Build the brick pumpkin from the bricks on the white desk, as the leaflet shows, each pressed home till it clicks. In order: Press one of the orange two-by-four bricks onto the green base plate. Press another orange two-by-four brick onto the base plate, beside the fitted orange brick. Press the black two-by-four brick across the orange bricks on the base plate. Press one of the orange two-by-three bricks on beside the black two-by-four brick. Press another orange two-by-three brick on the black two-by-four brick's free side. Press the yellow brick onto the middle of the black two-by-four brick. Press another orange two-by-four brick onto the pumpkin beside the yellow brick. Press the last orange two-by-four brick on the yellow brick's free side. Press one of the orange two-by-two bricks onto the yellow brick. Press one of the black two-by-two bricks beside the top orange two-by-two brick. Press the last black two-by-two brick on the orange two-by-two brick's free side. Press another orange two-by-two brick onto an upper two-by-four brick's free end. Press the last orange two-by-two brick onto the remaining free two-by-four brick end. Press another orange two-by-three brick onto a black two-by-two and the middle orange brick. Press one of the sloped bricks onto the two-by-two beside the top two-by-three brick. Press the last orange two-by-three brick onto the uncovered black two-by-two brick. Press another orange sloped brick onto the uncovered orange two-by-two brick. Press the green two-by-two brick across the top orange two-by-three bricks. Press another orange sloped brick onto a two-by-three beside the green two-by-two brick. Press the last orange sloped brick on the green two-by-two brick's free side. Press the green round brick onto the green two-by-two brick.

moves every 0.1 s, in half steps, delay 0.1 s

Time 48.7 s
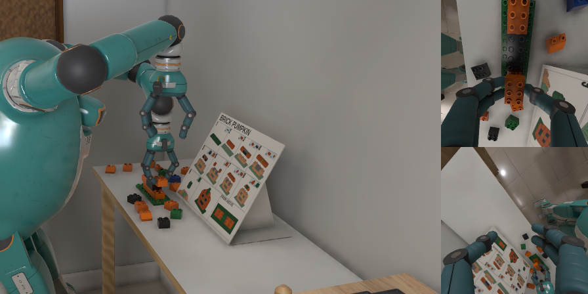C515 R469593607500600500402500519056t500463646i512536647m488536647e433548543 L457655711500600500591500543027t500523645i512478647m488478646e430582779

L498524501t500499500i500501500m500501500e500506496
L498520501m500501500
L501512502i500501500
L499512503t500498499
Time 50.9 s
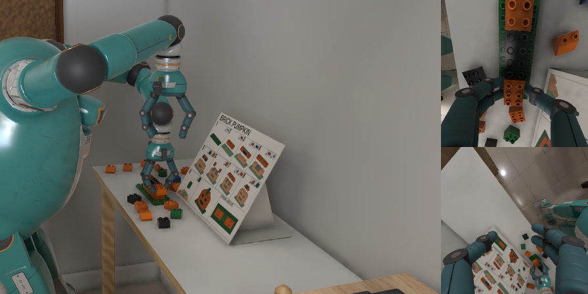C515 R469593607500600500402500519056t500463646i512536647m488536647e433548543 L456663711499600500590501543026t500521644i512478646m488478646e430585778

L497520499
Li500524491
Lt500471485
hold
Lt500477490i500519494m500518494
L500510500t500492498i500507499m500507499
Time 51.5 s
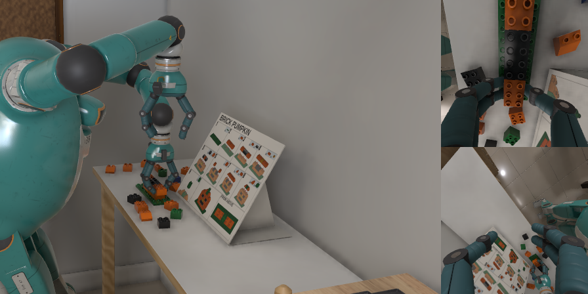C515 R468593607500600500402500519056t500463646i512536647m488536647e433548543 L456663711499600500590501543025t500521644i512479646m488479645e430586778

L500504500t500501500i500499500m500499500
L500500500502500499500t500502500i500498500m500498500
L500498500t500503500i500497500m500497500
L500490500t500503500i500496500m500496500
L500484504t500513501i500488500m500488500
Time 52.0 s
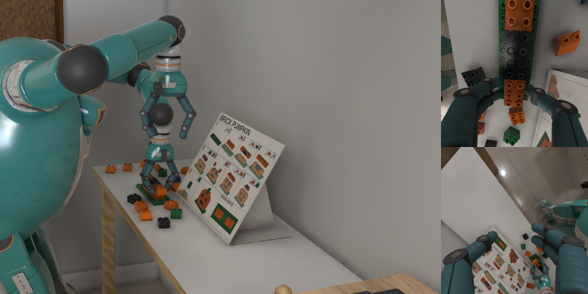C515 R469593607500600500402500519056t500463646i512536647m488536647e433548543 L456663711499600501590501543031t500524644i512476646m488476646e430585778

L497476520500492500500
L494472541500484500500t500509501m500492501
L493472567500472500500
L496478589500460500500
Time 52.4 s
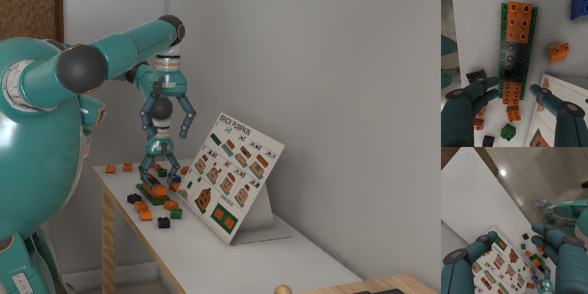C515 R469593607500600500402500519056t500463646i512536647m488536647e433548543 L456658715499600501588500548053t500536645i512466646m488466646e427582782

L502486606500450500500t500501500e431468561
L511494613500440500500e432470552
L526504608500434500500e446480538
L542510599500432500500
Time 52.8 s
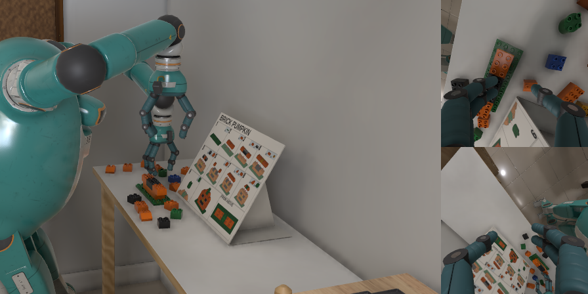C515 R469593607500600500402500519056t500463646i512536647m488536647e433548543 L456655737500600500565500576055t500537645i512465646m488464647e413575794

L561512581500430500500
L579512562502428499500
L594514539502430499500
L605514522502432499500
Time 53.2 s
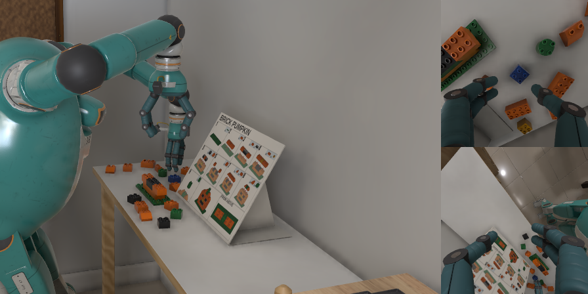C515 R469593607500600500402500519056t500463646i512536647m488536647e433548543 L469657756499600500517501599055t500537645i512465646m488464647e410576796

L614514506502436499500
L617512492502442499500
L605510483504454499500
L586506480504464499500
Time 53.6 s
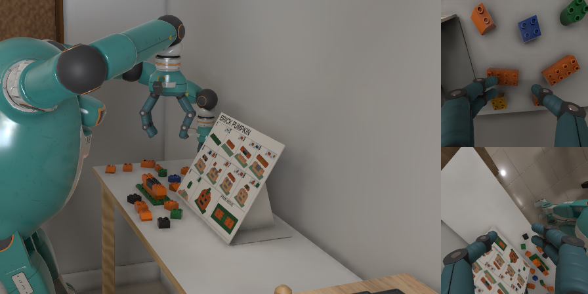C515 R469593607500600500402500519056t500463646i512536647m488536647e433548543 L492660758499600499469500595055t500537645i512465646m488464647e425582784

L559504482501476497500
L536502488501486497500
L516502496
hold
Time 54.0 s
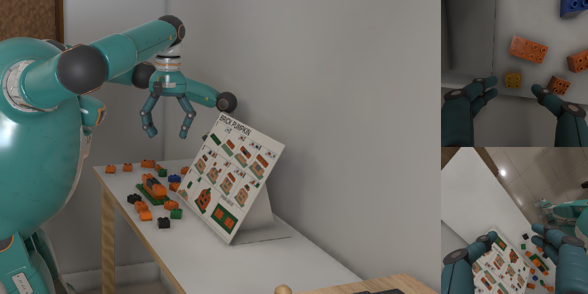C515 R469593607500600500402500519056t500463646i512536647m488536647e433548543 L506661754499600500451500587055t500537645i512464646m488464647e435585771

hold
L497518499500498500500t500496500i500504501m500504500
L495534498t500488500i500512501m500512500
L495538498t500488500m500512500
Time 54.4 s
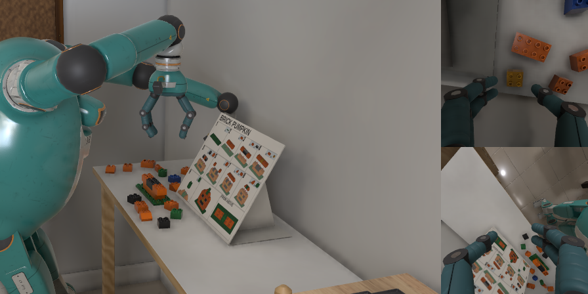C515 R469593607500600500402500519056t500463646i512536647m488536647e433548543 L507662754500600500450500586054t500536645i512465646m488465647e436586770

L497530499499500498500t500488500i500512500m500513500
L497518499t500488500i500513500m500513500
Lt500498499i500503499m500502499
Lt500496498i500503498m500503498
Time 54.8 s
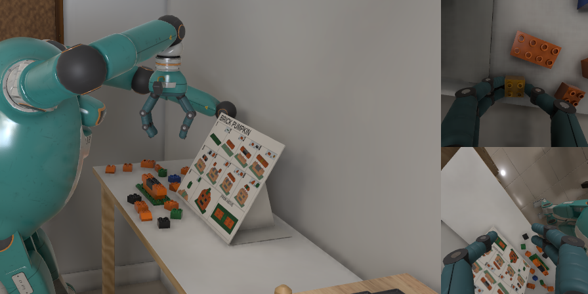C515 R469593607500600500402500519056t500463646i512536647m488536647e433548543 L506668754500600500449500586028t500523646i512478647m488478647e435589769

Lt500492496i500505497m500505497
L500494500i500506498
L496486501500502500500t500492498m500506499
L485474506500508500500
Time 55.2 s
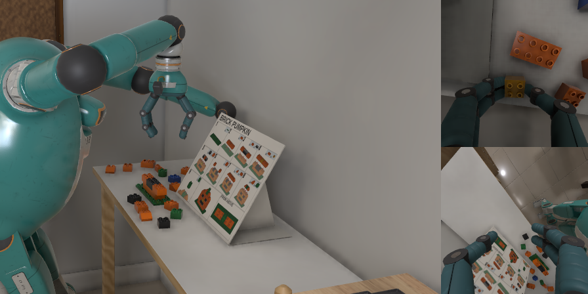C515 R469593607500600500402500519056t500463646i512536647m488536647e433548543 L506668754500600500449500586027t500523645i512478646m488478646e435589769

L468468510500516500500
L446460514500530500500m500506498
L428458513500542500500
L419456501499552503500e445458564
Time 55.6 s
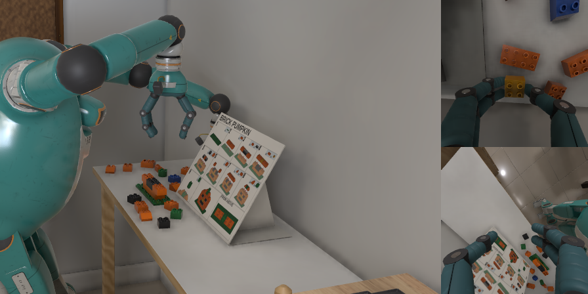C515 R469593607500600500402500519056t500463646i512536647m488536647e433548543 L499661756501600500461500592027t500523645i512478646m488478647e430584778

L416460487499560503500e449458552
L419466469499566503500
L425476454499566503500
L432486440499566503500
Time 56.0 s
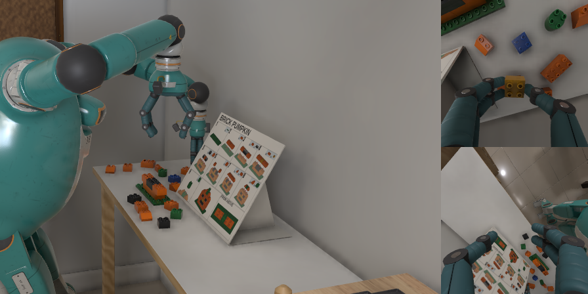C515 R469593607500600500402500519056t500463646i512536647m488536647e433548543 L481652753501600500504500600027t500523645i512478646m488478646e419576790

L437492432500568500500
L442500426500568500500
L444504425498566501500
L442506428499564503500
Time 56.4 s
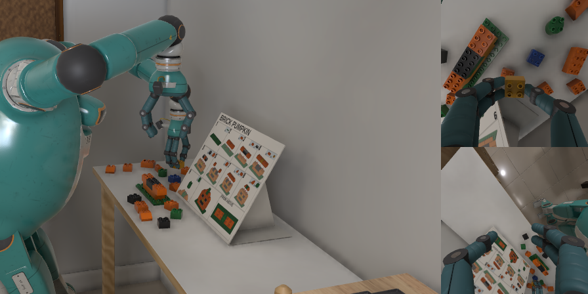C515 R469593607500600500402500519056t500463646i512536647m488536647e433548543 L467651739501600501552499585027t500523645i512478646m488478646e417575792

L443508434501562502500
L450508448500554500500e517504487
L460508464498542501500e512502491
L472508478498526501500e507504495
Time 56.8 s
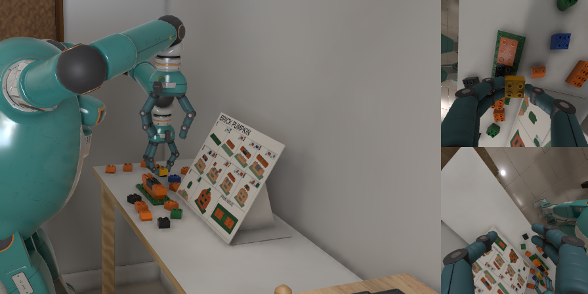C515 R469593607500600500402500519056t500463646i512536647m488536647e433548543 L455652725501600501584499554027t500523645i512478646m488478646e420577789

L485506489498512501500e503504497
hold
L498500501501502502500
hold
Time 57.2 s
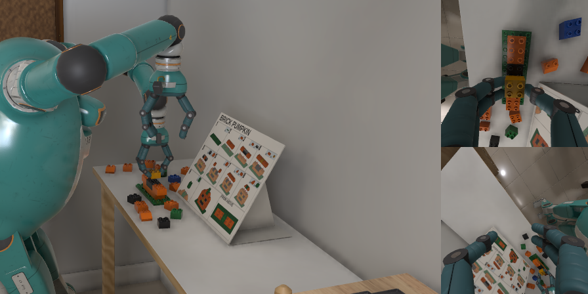C515 R469593607500600500402500519056t500463646i512536647m488536647e433548543 L451653722500600500591500542027t500523645i512478646m488478646e421577788

L500500500500500500500
L500502500
L499506503498502501500t500494498i500505499m500505499
L499512503m500504499
